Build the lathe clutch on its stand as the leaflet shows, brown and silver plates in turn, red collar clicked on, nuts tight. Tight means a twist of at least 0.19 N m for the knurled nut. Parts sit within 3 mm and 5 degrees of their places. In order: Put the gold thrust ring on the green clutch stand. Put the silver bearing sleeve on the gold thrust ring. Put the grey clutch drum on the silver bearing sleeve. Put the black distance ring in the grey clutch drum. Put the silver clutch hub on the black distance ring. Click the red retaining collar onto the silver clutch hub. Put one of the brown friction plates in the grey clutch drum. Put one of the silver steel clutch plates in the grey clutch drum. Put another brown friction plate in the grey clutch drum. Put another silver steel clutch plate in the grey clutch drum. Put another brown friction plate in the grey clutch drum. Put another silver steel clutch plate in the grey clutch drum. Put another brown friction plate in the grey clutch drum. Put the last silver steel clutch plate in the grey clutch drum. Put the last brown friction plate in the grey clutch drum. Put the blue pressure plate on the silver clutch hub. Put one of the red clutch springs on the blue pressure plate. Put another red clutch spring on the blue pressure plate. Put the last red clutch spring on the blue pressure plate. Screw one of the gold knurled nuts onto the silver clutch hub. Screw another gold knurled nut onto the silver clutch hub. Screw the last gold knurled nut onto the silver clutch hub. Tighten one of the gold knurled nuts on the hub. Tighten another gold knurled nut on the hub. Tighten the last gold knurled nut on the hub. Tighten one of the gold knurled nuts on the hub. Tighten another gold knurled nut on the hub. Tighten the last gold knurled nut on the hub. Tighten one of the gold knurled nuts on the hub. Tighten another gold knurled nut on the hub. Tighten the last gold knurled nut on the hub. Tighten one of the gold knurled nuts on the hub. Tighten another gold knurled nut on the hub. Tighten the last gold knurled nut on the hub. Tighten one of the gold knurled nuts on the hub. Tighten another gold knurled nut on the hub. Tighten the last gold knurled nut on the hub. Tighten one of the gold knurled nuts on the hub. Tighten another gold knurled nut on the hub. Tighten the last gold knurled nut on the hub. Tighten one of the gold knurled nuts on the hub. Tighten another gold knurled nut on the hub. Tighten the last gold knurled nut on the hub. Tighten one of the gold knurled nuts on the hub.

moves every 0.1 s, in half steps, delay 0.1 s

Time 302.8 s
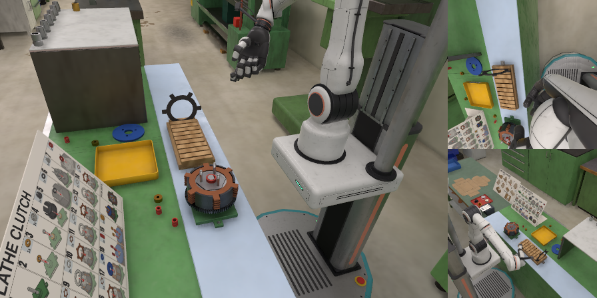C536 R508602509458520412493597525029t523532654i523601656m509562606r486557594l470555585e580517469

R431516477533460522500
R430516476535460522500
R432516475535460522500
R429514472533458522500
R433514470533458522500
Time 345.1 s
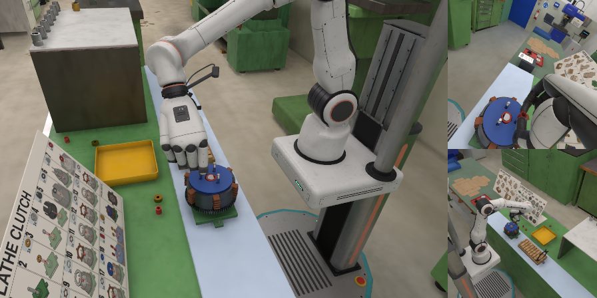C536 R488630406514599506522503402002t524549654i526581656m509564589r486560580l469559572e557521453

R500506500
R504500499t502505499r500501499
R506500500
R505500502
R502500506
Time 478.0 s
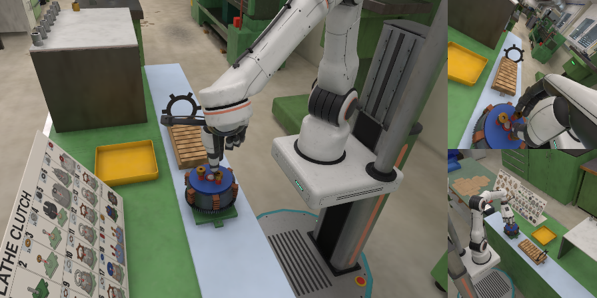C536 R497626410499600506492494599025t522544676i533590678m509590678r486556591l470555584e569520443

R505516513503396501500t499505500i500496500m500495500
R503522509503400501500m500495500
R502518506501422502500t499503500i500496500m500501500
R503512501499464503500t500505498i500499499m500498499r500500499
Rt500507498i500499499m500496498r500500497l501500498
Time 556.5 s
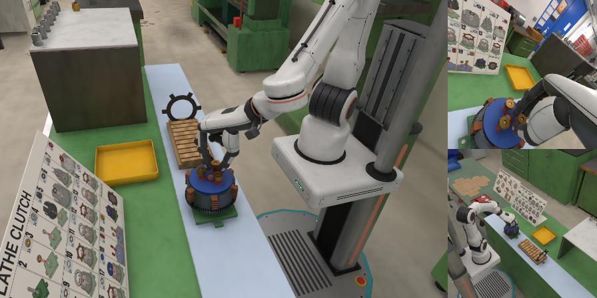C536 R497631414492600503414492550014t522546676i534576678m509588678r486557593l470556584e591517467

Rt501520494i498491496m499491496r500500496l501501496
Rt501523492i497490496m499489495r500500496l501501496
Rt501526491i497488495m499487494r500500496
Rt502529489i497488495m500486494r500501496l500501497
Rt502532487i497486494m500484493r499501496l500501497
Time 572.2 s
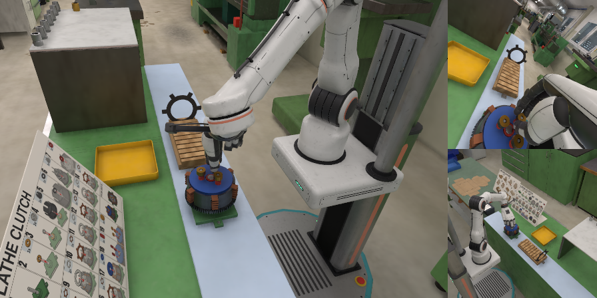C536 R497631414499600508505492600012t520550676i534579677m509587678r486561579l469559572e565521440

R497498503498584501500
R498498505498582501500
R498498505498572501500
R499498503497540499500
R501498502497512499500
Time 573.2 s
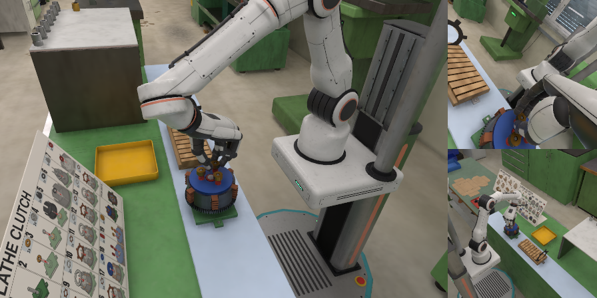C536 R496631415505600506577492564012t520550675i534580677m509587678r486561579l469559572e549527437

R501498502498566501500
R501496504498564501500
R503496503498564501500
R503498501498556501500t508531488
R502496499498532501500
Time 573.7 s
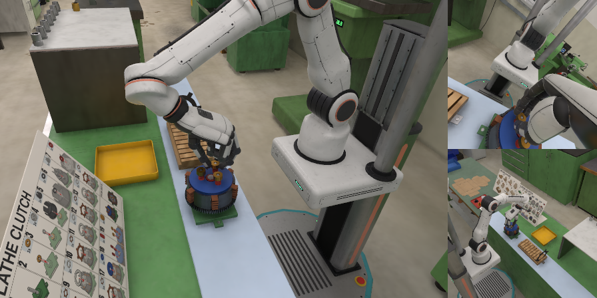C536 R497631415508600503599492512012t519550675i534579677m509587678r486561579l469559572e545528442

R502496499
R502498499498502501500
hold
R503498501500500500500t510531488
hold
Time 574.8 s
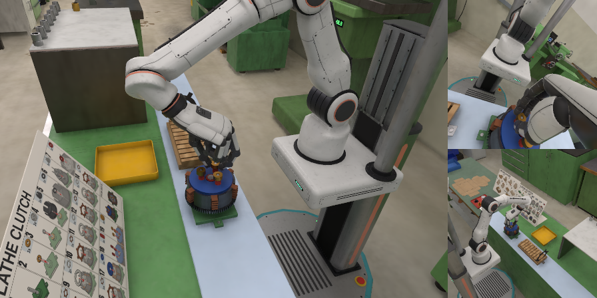C536 R497631415508600502600492499012t520550676i534579677m509587678r486561579l469559572e545527444

Rt509527490i497489495m499482491
Rt504512497i499495498m500492497
Rt500499500i500501500m500501500
Rt500499500i500501500r501500500l499500500
Rt500499500i500502500m500502500
Rt501499500i500502500m500502500
Rt501496500i500505500m500504500r499500501l501500501
Rt502495500i500508501r499496504l502498504
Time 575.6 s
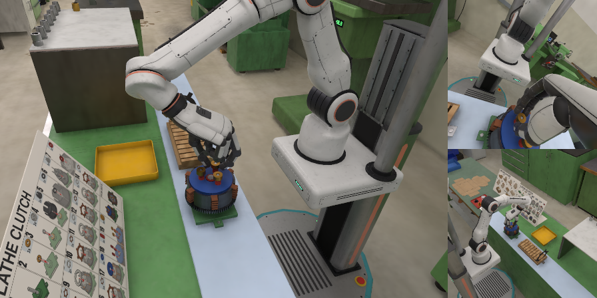C536 R497631415508600502600492498018t519546676i535582677m509590679r487561579l468559572e545527444

Rt501497500i499509500m500500499r499497509l502497508
Ri499504500m500498499r500499506l501498505
R501498502500498500500r500500504l501497504
R499486496498462501500m500499500r500500503l501498504
R498472488498414501500
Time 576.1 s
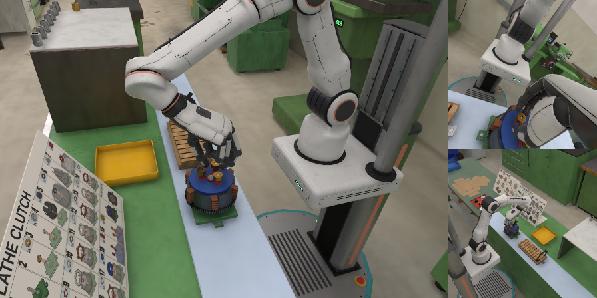C536 R497631416508600502600492503026t521543676i534590677m509591678r486557588l470555580e545527444

R495474480501390502500r500500503
R489484481503388501500r500500503l500501502
R485492480503386501500t501499501i500500501r500500503
R481498477503386501500t500498501l500501502
R479500476503384501500
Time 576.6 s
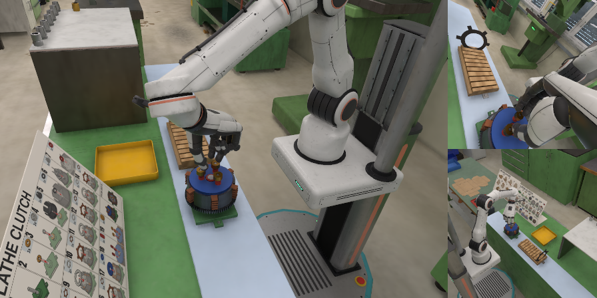C536 R493626410502600506548494587026t521543676i534591678m509591678r486557593l470555584e553526435

R479500477503386501500
R486502484501384502500
R493506492501384502500t500502500i500497500m500499500
R498512501499394503500t500505500i500494500m500495500
R501518504499402503500t500505500i500494500
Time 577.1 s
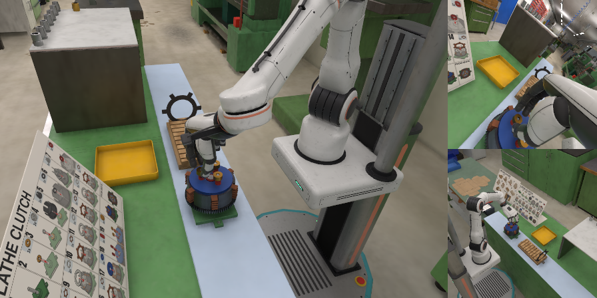C536 R488628406496600506445493583024t522544677i534589678m509590678r486557593l470556585e571519444

R502516506499420503500t500505500i500493500m500495500
R503508503497458503500t499500500i500494500m500501500
Rt500501500i500498500m500499500
Rt501512496i499494497m500494497r500500499l500500498
Rt502524492i498489495m499488495r500500496l501500496
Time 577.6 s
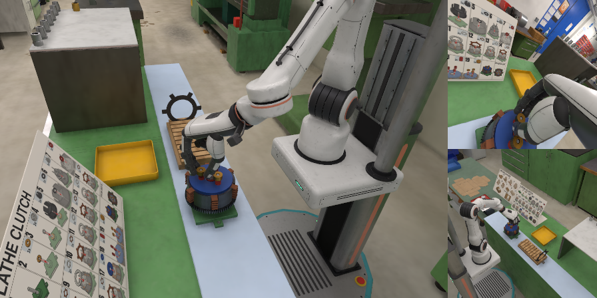C536 R488631406492600502414492550017t521546677i534582679m509587678r486557593l470556585e583517458

Rt502526491i497488495m499487495l501501496
Rr500500496l501501496
Rt503526491i497488496m500486495r500500496l501501496
Rt504530489i497486495m500485493r500500496
Rt504533487i497485494m500483492r500501496l500501497
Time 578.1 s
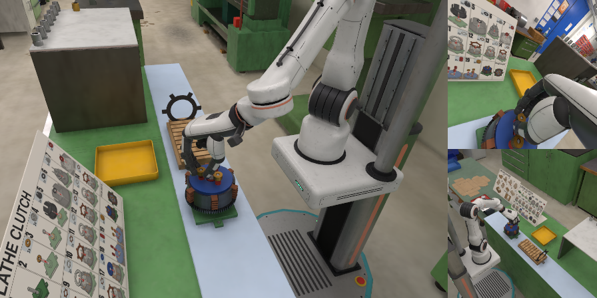C536 R488631406492600502414492550013t521549676i533581678m509586678r486557587l470557578e584517458

Rt504534486i497484494r499501496l500501497
Rr499501496l500501497
Ri497485494r499501496l500501497
hold
R498498501500514500500
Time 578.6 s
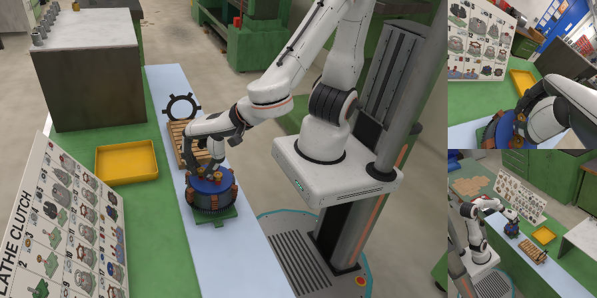C536 R488631406492600502414492550012t521549676i534580678m509586678r486559581l469559573e584517458

R497498497500546500500m498482492r500502499l500501499
R496500495500572500500
R496500495500582500500
R495500498501582497500
R497500503501582497500t505530488i497491496m500477489r500501499
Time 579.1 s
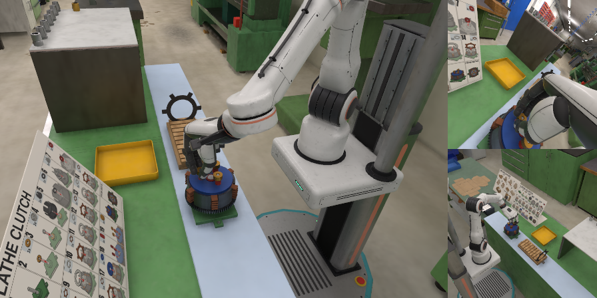C536 R487631405494600506453492588009t521552675i533576676m508589679r486560580l469560572e572519445

R499500503499568498500
R501500504499538498500
Ri499495498m499474487
R509500501
Rt501526489m498473487
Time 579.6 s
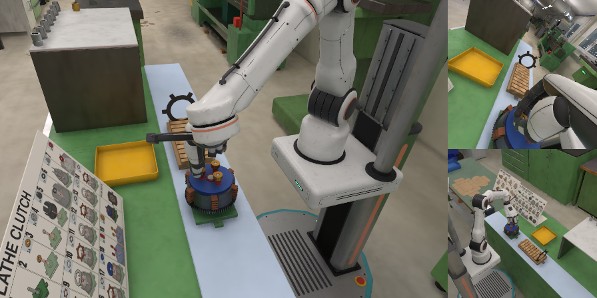C536 R486631406497600508490492599005t524555675i532572675m511590679r486561579l469560572e561524435

R501498502500500500500
hold
Rt500526489i499498499
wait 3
Rt500526489m496472486
Ri500499500
Rt500521492m498477490
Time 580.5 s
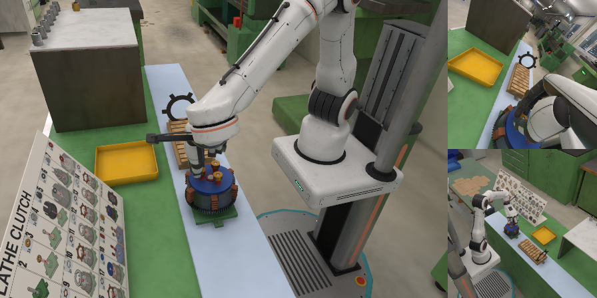C536 R486631406497600508490492599005t524555675i532572675m510590679r486561579l469560572e560524434

R503498503t500508498m502491497
Rt501500500i500501500m503500500
Rt501499500m501501500
Rt501499500i500503500m501502500
Rt500498499i500503500m501502499
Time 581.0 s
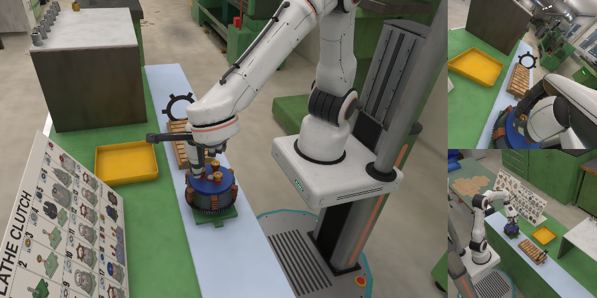C536 R486631406497600508490492599009t524552675i532573675m510592680r486561579l469560572e560524435

Rt500495500i500508501m501504499r500499501l500499501
Rt499493501i501514502m500502499r500498506l501498505
Rt498493502i501517503m499499500r500498505l500498504
Ri501511502m499496499r500498509l501498507
Ri501503501m499495499r500500506l500500505
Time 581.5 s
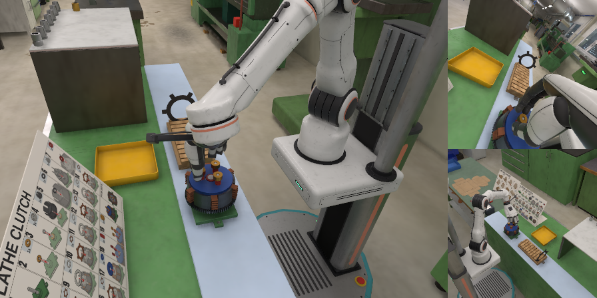C536 R486631406497600508490492599026t522545676i533590677m510594679r486559585l469557576e560524435

R506490500t499499500r500500505l500501504
R513480500i500498500r500500503l500500502
R510478499500498500500i500499500r500500503l501500502
R504484501499496498500r500499502
Rr500499502l501499501
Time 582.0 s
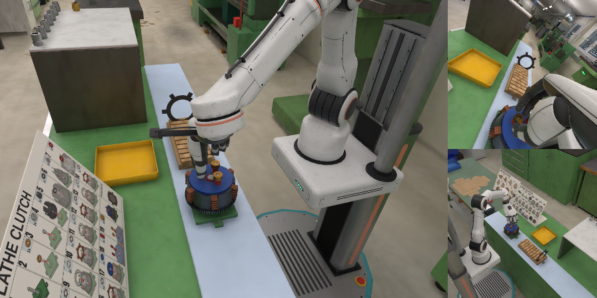C536 R488627405497600507489492599026t521543677i533590678m509590678r486558592l469557583e562523436

R499498504500498500500l500499501
R499502503l500499501
R501506502500498500500t500502500i500499500m500498500l501499501
R501516502500496500500t500505500i500496500m500496500l501499501
R501522502i500496500m500496500
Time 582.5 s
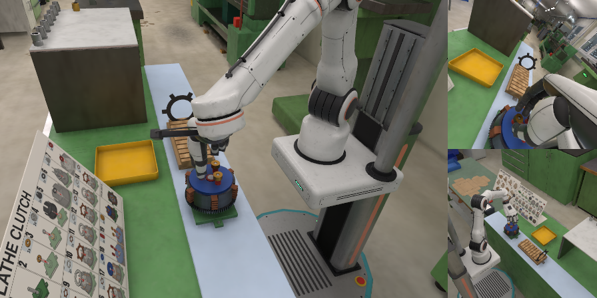C536 R488628405498600507487492599024t521544677i534590678m509589678r486557594l470556584e563523436

R503516501t500504500i500496500m500501500
Rt500504500i500501500
Rt500504500i500501500
R501500502498500501500t500504500
R501500502t500504499i499497499m500497499
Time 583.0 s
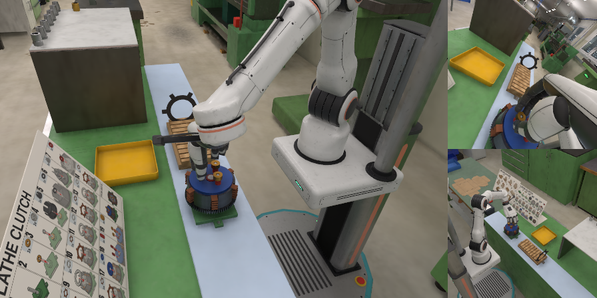C536 R488631405498600508486492599018t522550677i534588678m509591678r486557594l470555585e562523435

Rt501516494i498490497m499491497r500501497l500501497
Rt503529488i498484495m499485494r500500496l501500496
R502500499500496500500t503531487i498483494m499484493r500500496l501501496
R503498497500492500500t503522491i498488496m500487495r500500496l501501496
R503498497500490500500t503524491i497489496m500486494r500500496
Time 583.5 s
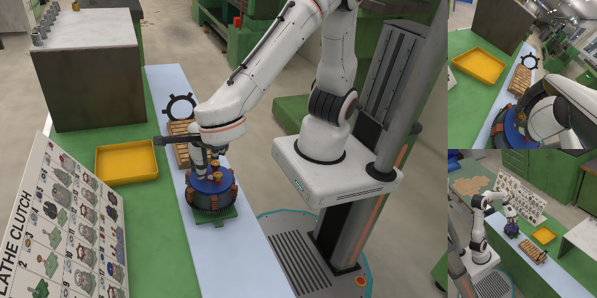C536 R488631405497600507484492598012t522554675i535585677m508590677r486557590l470556580e562523436

R504498494498490501500t503526489i497487495m500484493r499500496l500501497
R504498494498490501500t503530488i497485495m499482493r499501496l500501497
R504498494500492500500t503529488i496484494m499481492r500501496l500501497
R504498492500494500500t502528488r500501496l500501497
R506498494498494501500i496483494r500501497l500501497
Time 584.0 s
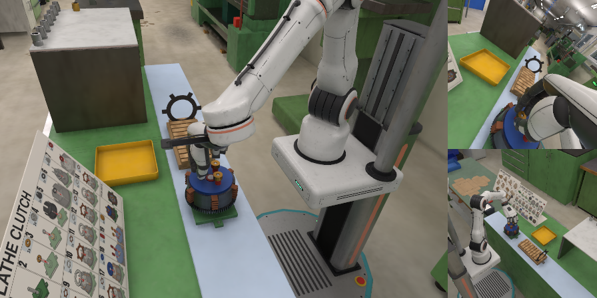C536 R488631405497600508476492597012t522556675i534586678m507591678r486558583l470558575e564522437

hold
Rt502526489r499502498
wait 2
Rt501526489r500502499
R506498492
hold
R507498491
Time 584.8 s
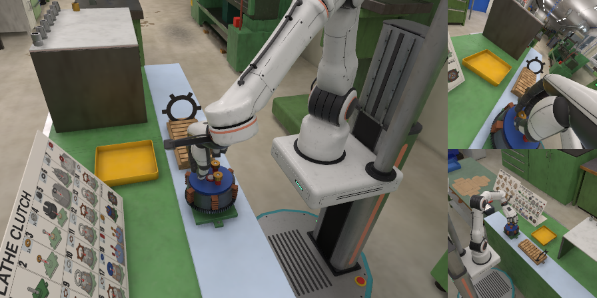C536 R488631404496600507473492596011t522557675i534587678m507592678r486561580l469559572e565522437

hold
hold
R507498491t501524489i496481493m501479491
hold
Rt503527488i497482494m500481493
hold
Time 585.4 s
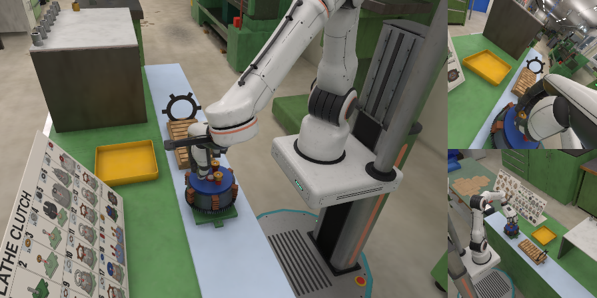C536 R488631404496600508473492596012t522557675i534587678m508593678r486561580l469559572e565522437

hold
hold
R508498493
R509498490
R509498490
R510498492
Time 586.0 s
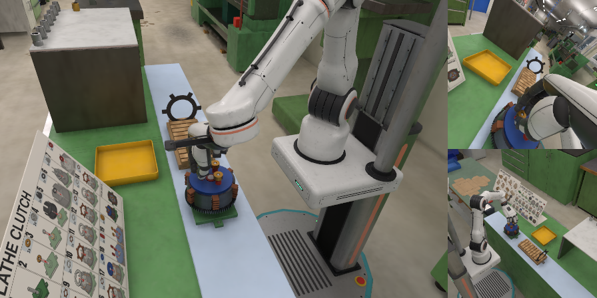C536 R489631404496600508473492596011t523559674i535588678m508594679r486561580l469559572e565522437

hold
hold
R512498492
R513498489
hold
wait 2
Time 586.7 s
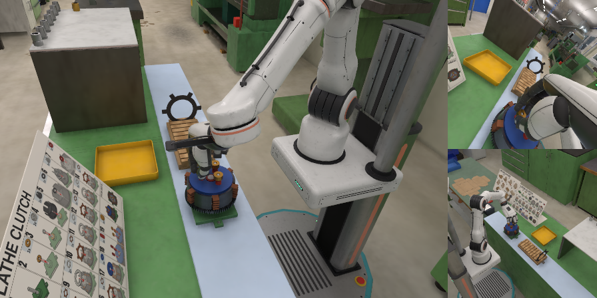C536 R489631403496600508473492596010t523560674i536589679m508595679r486561580l469559572e565522437

R514498491
hold
R514498491
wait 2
R504498494t501512495i497489497m500488496
R497498497t500499500i500499500m500499500
R497492497i500501500m500501500
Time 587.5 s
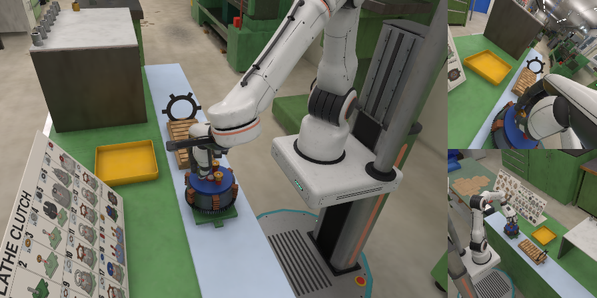C536 R489631403496600507473492596011t523561673i536590679m508596679r486561580l469559572e565522437

R499484496t500499500i500502500m500501500
R499470498t500498500i500502499m500500499
R500454500t500499500i499499500m500497499
R505438502t500491501i499504500m500503499r500499502l500499502
R511428507t499480502i498508499m501508499r500500505l500499504
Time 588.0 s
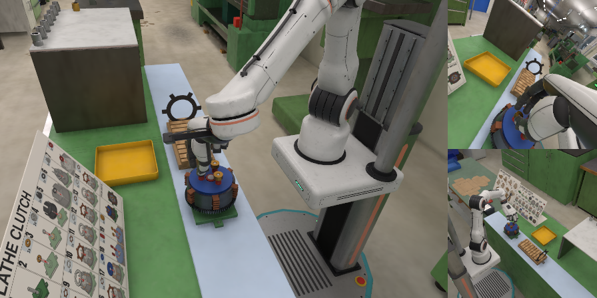C536 R489625402496600507473493596016t523559674i537593679m507598679r486561580l469559572e566521438

R525426510t499474503i498512499m501513499r500498505l500498504
R539426514t499474502i499514499m501515499r500495506l501498508
R548430517t499481501i499512500m501512500r500497506
R553438518m501505500r500498505l501499506
R543456515t500495500i500502500m500499500r500500503
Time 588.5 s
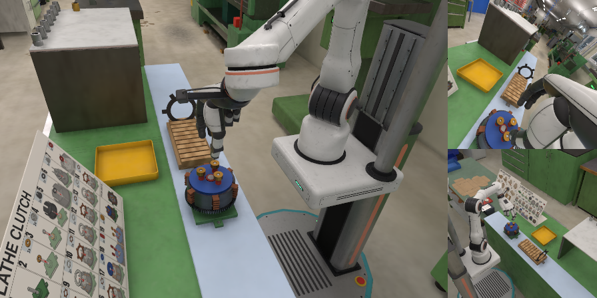C536 R496605405496600506473493596065t521526677i534610678m509616678r486556588l469556581e575518448

R527472512m500496500r500500503
R513488506m500496500
Rr500501502
hold
hold
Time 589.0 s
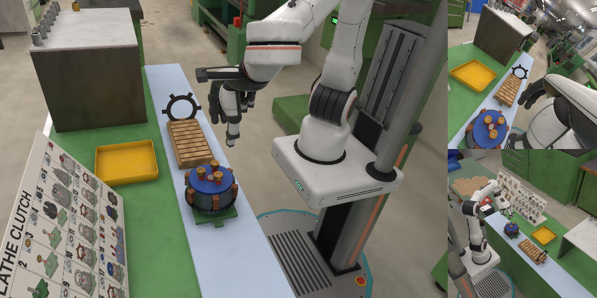C536 R503598407496600506473493596070t521521677i534612678m509613678r486557593l470556584e580517453

R499504503499504498500t500497500i500503500m500502500r500500501
R497512503499508498500t500491500i500508500m500508500
R492520503497512499500t500486500i500513500m500513500
R489528504497516497500t500484500i500516500m500516500
R487534505496520495500t500483500i499517500m500517500
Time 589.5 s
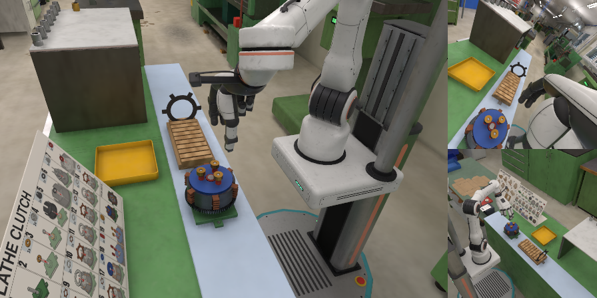C536 R502601407498600506479494598086t521513677i534620678m509620678r486557594l470556584e578517451

R487536505496524495500t500483500i499512501m500517500
R485538505495526498500t500484499i499511501m500517500
R485538505495524498500t500489498i500507500m500512499
R487538505494522496500i500509498
R487540505494524496500
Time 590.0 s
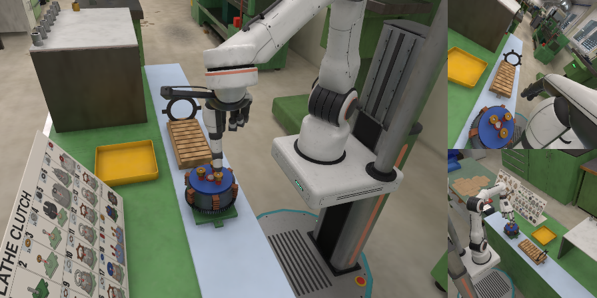C536 R498612407503600502501498600136t521486676i533643679m509647678r486557594l470556584e570519444

R487538505495524498500
R487536505497524497500
R487538505496522495500
R489538504495518498500
R493536505496514499500
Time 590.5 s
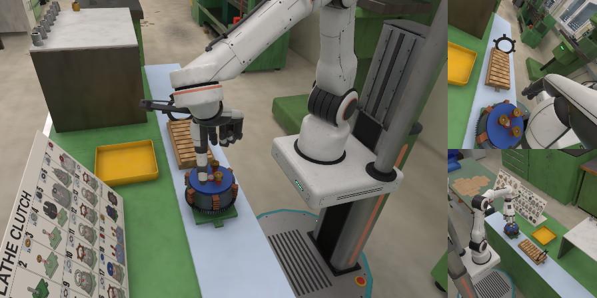C536 R495623408507600498524501597136t521484675i533648677m509649678r486557594l470556584e560523439

R498534505497510499500
R499530503
R501524502
R501518502
R501510502
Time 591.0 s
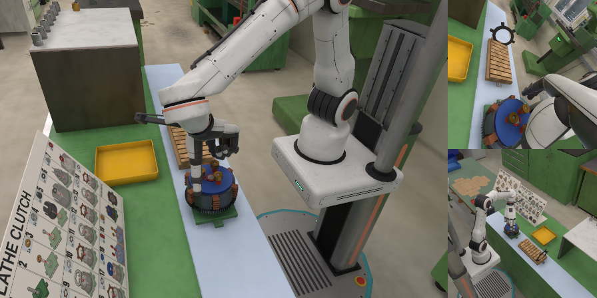C536 R493632408508600495532502595136t521484675i533648677m509649678r486557594l470556584e556525436

hold
R503500501
hold
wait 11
R501502504
R502508506
